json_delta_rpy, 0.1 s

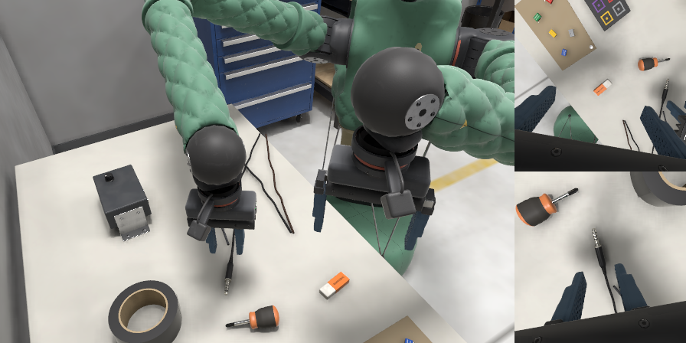R 878 -276 87, 0 0 -100, 21 -98 0, 38. L 916 -52 241, 0 0 -100, 0 -100 0, 110. Camera 1286 -86 640, -73 -23 -65, -28 96 -2

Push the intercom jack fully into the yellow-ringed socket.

{"right": {"position": {"x": 0.1, "y": 0.0, "z": -6.0}, "grip": 0.20}}
